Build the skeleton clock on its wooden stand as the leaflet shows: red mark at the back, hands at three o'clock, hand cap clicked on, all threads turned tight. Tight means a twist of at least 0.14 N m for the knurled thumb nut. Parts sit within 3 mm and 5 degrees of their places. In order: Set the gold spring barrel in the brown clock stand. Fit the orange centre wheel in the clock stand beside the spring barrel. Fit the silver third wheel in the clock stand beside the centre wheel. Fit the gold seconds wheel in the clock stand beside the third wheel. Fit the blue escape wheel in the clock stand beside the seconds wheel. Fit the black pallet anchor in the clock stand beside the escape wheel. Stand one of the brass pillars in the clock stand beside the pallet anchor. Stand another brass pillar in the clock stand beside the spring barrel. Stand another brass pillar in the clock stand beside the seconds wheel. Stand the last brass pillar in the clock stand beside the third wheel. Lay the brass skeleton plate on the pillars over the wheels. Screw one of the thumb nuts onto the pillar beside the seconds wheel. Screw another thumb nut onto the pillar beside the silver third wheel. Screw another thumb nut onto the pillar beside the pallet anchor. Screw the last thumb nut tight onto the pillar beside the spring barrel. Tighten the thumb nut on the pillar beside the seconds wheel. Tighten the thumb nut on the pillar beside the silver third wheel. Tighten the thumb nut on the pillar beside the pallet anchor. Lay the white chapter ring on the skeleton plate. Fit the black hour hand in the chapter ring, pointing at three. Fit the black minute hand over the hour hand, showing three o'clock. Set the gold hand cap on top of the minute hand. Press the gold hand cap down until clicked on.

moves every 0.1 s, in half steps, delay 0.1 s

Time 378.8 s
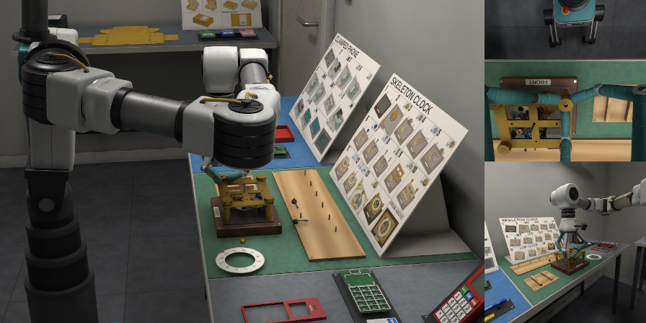C523 R493658588500600500538500593017t500486666i513508667m487508667e506591501

R496500502500552500500
R498498503498590499500
R498498503498620499500
R498498503498640499500e499504497
R498500503500650500500
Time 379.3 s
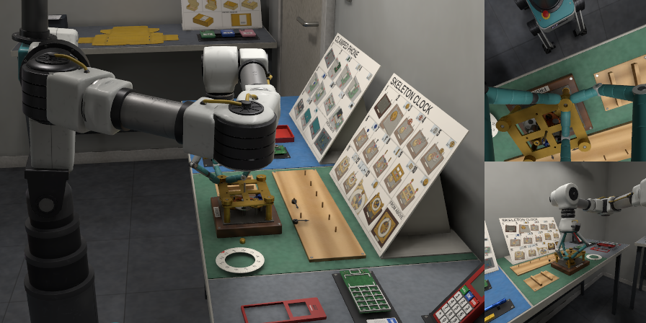C523 R493658588500600499582500558017t500486666i513507667m487508667e506592502

R498498503500654500500i492497497m507495497
R498498503500656500500
R499498502500656500500
R499500502498656499500e497504493
R497500501498656499500
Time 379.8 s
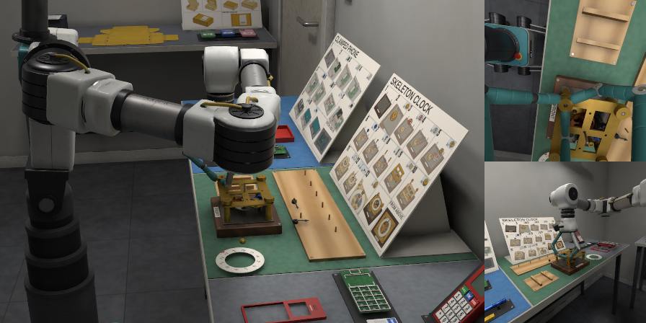C523 R493658589499600500592500460016t500486666i513508667m487508667e506594502

R497498501498656499500
R497498501501656498500
R497498501501656498500
R497500501501656498500e496506492
R497500501500658500500
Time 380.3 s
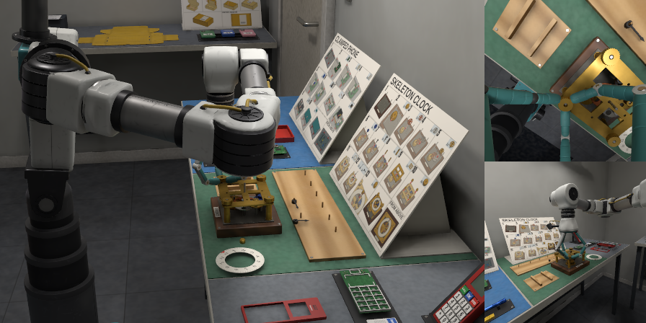C523 R493658589500600500512500401016t500486666i513508667m487507667e506595502

R497500501500658500500
R497498501500656500500
R497498501500656500500
R497498501498656499500e498506496
R496500502498656499500
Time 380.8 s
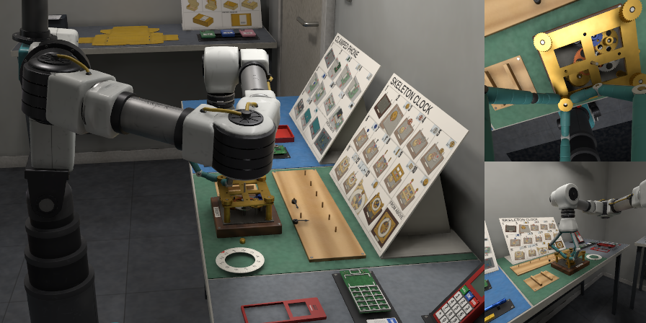C523 R493658588500600500421500439016t500486667i513507667m487507667e505596502

R496500502498656499500
R496500502501656498500
R496498502501656498500e496508495
R496498502501656498500
R496498502500658500500
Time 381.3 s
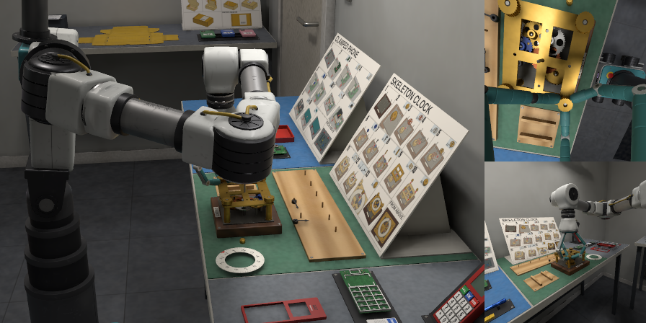C523 R493658588500600500407500537016t500486667i513507667m487507667e505598502

R496498502500658500500
R496498502498650499500
R496500502498610499500e499504497
hold
R496498502500528500500
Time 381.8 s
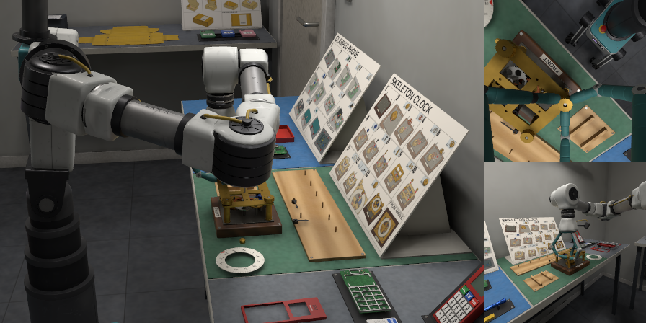C523 R493659588500600499468501595016t500486667i512507667m487507667e505599502

hold
R496498502500504500500
hold
hold
R498500503500480500500t500504498i495498497m505497497
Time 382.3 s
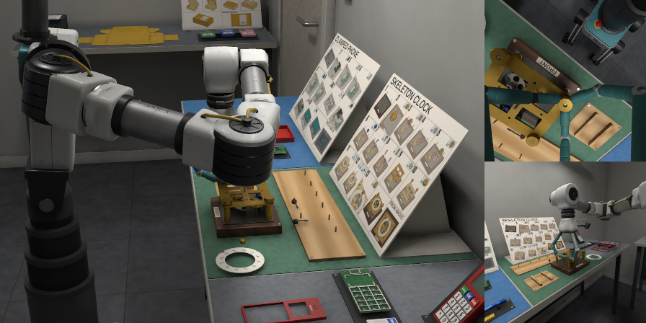C523 R493658588500600500472500596016t500486667i512507667m487507667e505599502

R498500503500456500500t500501499i498499499m502499499
R498498503500416500500t500499500i501500500m500501500
R498498503500380500500t500499500i501500500m499501500
R499498502500356500500t500499500i502501500m499502500
R497498501500344500500t500498500i502501500m498502500e498488492
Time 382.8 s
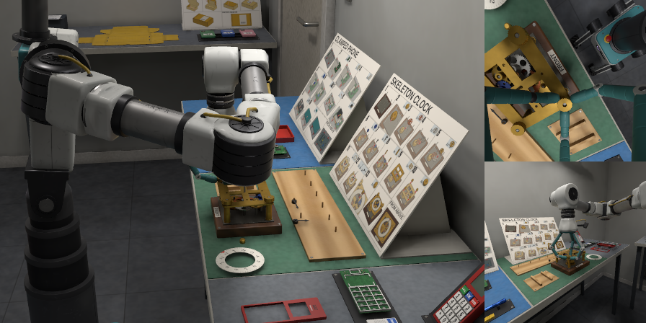C523 R493659589499600500426500568021t500483667i514508667m485508667e506599502

R497498501501338498500t500497500i503502500m497502500
R497498501501336498500m498501500
R499498502500336500500i502501500
R499498502500336500500
R498498503500336500500i501500500e497490493
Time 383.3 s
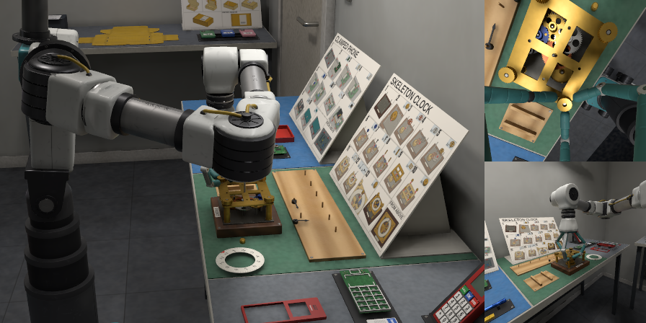C523 R493659588500600500406500467027t500480667i517510667m483510667e506597502

R496498502500336500500m500501500
R497498501500336500500
R497498501500336500500
R499498502500338500500
R499498502500338500500
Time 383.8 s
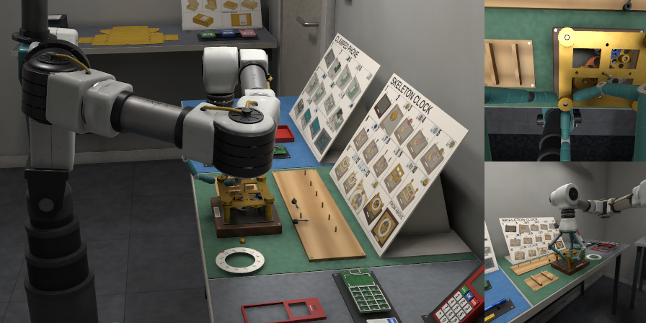C523 R493659588500600500485500401027t500480667i518510667m483510667e506595502

R499498502500336500500e498490492
R499498502500336500500
R497498501500336500500
R496498502499336502500
R496498502499336502500
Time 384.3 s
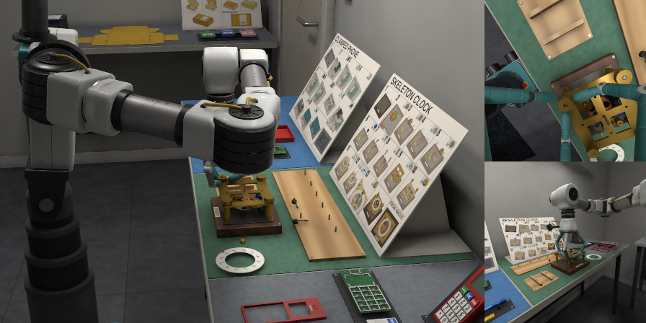C523 R493659588500600500580500441027t500480667i518510667m483510667e506594502

R498498503500336500500e498492496
R499498502500336500500
R499498502500336500500
R497498501499336502500
R497498501499336502500
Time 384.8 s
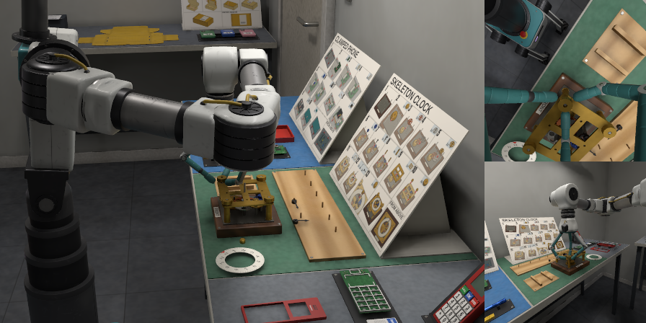C523 R493659589500600500590500544027t500480667i518510667m483510667e506592502

R497498501499336502500
R497498501500344500500e497492493
R497498501500386500500
R499498502500432500500
hold
